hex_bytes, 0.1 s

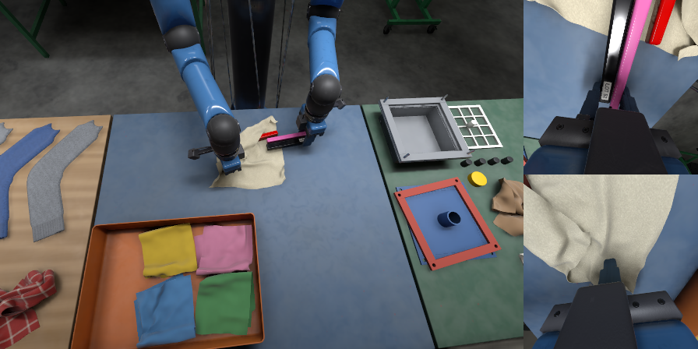R -63 691 305, 0 100 0, 36 0 -93, 0. L 186 679 426, 0 100 0, -24 0 97, 37. Base. Camera 704, 5 92 39, 100 -6 0

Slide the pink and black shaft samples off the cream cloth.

800800800800800800FFF7887BB7FD8087FB83FA67800800800
